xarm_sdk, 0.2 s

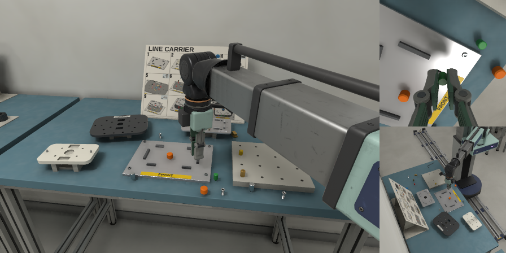R 441 -572 914, 0 0 -100, -49 87 0, 10. Base. Camera 385 -22 1279, 12 -88 -46, -99 -14 0
arm.set_servo_cartesian([440.9, -571.6, 914.5, -179.8, 0.1, -150.9])
arm.set_gripper_position(91)
base.move(0.0, 0.0, 0.0)

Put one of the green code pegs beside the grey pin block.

arm.set_servo_cartesian([373.6, -583.6, 915.5, -179.9, -0.1, -150.9])
arm.set_gripper_position(0)
base.move(-0.2, 0.0, 0.0)
